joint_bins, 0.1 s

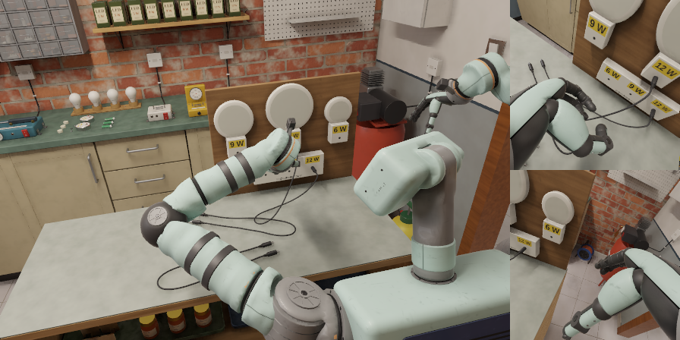R joints 141 92 -83 105 -106 94 -142, 527 -243 278, 8 37 -93, 98 -21 0, 81, tips 13 -10 103, 18 89 104, 3 90 105. L joints 108 74 -53 121 -135 101 -59, 553 115 193, 41 -72 -56, -59 -68 43, 13, tips 14 -21 90, 15 -57 92, 5 -37 63. Torso joints 121. Base. Camera -265 355 677, 85 -15 -50, -21 -98 -6

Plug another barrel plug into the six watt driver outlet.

128 128 128 128 128 128 128 255 128 128 128 128 128 128 128 128 128 110 146 136 140 137 104 116 41 128 128 128 128 128 128 128 128 128 128 128 128 128
